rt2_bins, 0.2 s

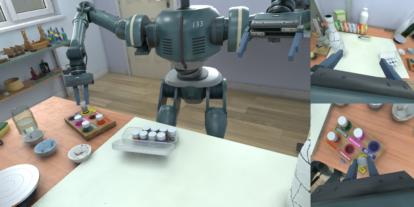R 314 -415 63, 40 14 -91, 32 -95 0, 27. L 433 265 300, 79 -30 -53, -38 -93 -3, 110. Base. Camera 1052 171 501, -83 -29 -48, -27 96 -11

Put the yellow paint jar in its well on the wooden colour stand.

0 128 128 120 128 128 127 205 128 128 128 128 128 128 0 128 128 128
